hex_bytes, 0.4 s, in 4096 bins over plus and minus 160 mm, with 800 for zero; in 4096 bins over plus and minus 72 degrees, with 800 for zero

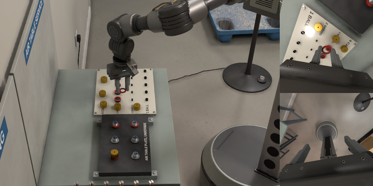R 426 851 1984, 0 100 0, 60 0 80, 110. L -64 1151 1453, 0 100 0, -93 0 -36, 28. Camera 2088, 0 63 78, 100 -1 0

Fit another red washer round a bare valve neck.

800800800800800800000C7A8C47FA800800800C58
